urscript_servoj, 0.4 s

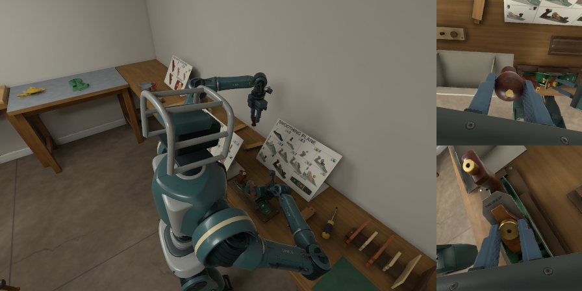R joints 60 25 -84 98 -92 48 164, 384 84 932, -12 70 -70, 96 -10 -26, 25. L joints 129 48 -117 82 -66 97 28, 496 315 1211, 0 0 -100, -2 -100 0, 38. Torso joints 468. Base. Camera -92 -459 1826, 33 69 -65, 90 -43 0
servoj([1.0524, 0.4356, -1.4634, 1.7152, -1.6008, 0.8402, 2.8562]) # right
rq_move(196) # right
servoj([2.2477, 0.8293, -2.0428, 1.4259, -1.1459, 1.6885, 0.4965]) # left
rq_move(167) # left
set_torso([0.468])
set_base([0.000, 0.000, 0.0000])

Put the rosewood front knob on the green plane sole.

servoj([1.0510, 0.4366, -1.4641, 1.7170, -1.6035, 0.8387, 2.8570]) # right
rq_move(173) # right
rq_move(184) # left
set_base([0.000, 0.000, 0.0002])
